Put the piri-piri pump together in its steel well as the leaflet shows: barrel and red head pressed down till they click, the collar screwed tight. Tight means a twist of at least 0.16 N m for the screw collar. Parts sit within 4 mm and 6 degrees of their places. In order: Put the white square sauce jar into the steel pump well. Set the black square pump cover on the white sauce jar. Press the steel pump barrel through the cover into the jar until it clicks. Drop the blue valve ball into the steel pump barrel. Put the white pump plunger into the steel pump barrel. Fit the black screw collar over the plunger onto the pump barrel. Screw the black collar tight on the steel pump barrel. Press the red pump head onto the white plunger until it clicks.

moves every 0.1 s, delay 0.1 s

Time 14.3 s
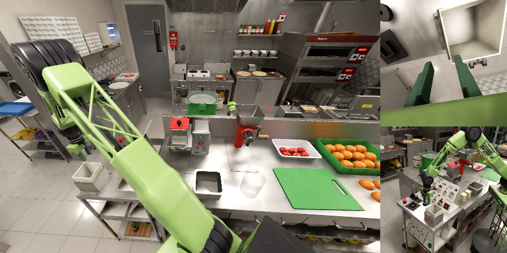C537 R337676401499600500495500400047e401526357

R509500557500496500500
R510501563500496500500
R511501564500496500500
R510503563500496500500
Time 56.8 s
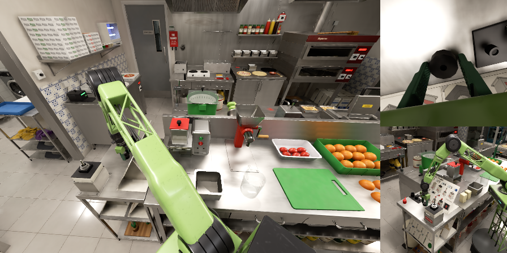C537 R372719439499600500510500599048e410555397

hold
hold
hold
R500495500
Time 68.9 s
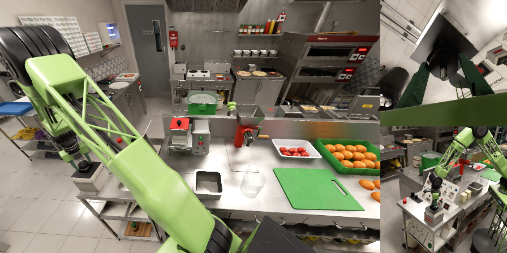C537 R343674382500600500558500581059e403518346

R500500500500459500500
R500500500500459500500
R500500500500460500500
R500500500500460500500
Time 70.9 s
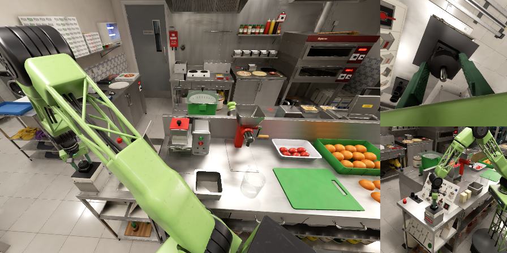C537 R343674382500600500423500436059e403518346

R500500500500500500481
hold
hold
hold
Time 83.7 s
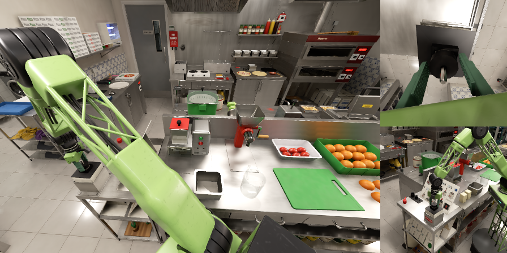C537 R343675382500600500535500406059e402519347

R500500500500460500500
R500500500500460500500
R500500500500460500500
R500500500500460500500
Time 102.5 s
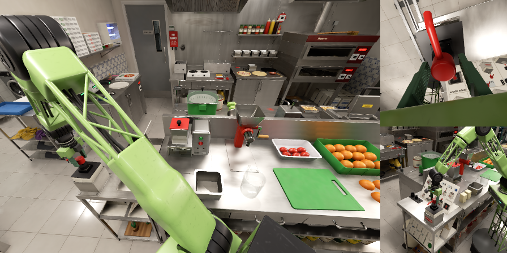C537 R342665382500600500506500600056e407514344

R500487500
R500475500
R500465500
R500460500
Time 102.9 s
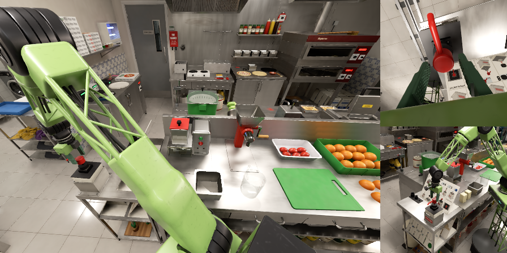C537 R342657382500600500506500600056e410511342

R500461500
R500471500
R500482500
R500493500
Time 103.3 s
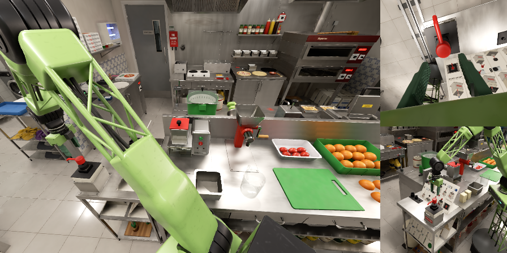C537 R342642382500600501506499600056e417504338

R500498500
hold
hold
hold
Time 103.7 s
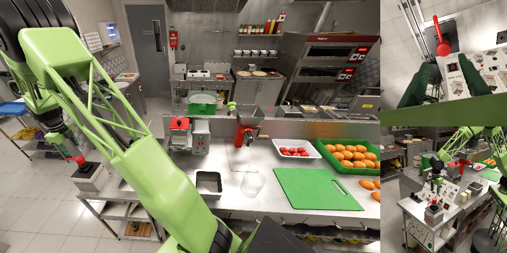C537 R342641382500600500506500600056e418503337

hold
hold
hold
hold
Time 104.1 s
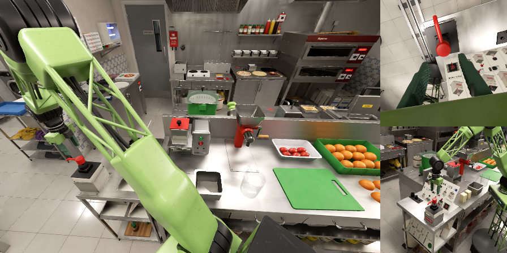C537 R342641382500600500506500600056e418503337

done
